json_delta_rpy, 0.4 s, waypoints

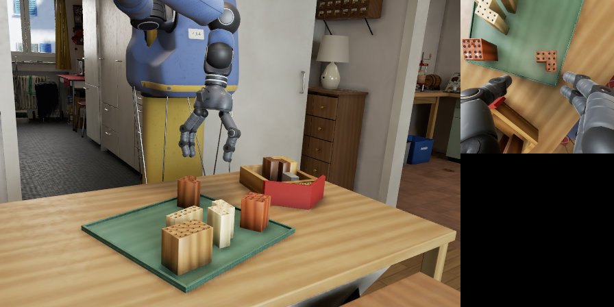R 749 -330 151, 15 -17 -97, -88 -47 -5, 98, tips 0 -61 177, 15 59 178, -15 59 178. Camera 1643 -867 405, -80 55 -24, 55 83 5

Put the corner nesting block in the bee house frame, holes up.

{"arm": {"position": {"x": 8.1, "y": -54.4, "z": -24.4}, "rotation": {"roll": -6.1, "pitch": -0.1, "yaw": 4.4}, "index": {"index_x": 0.0, "index_y": 0.4, "index_z": 0.0}, "middle": {"middle_x": 0.0, "middle_y": 0.4, "middle_z": 0.0}}}
